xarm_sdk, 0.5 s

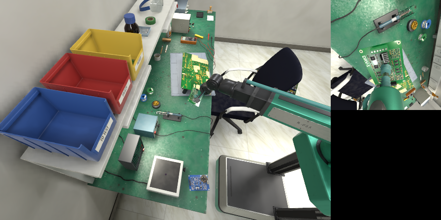R 639 -285 198, 38 -18 -91, 90 -14 40, 0. Camera 693 328 927, 13 -55 -83, -98 -20 -1
arm.set_servo_cartesian([638.5, -285.4, 198.3, 156.2, 6.2, 78.4])
arm.set_gripper_position(0)

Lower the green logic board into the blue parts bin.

arm.set_servo_cartesian([660.0, -219.3, 267.0, 137.9, -1.4, 69.5])
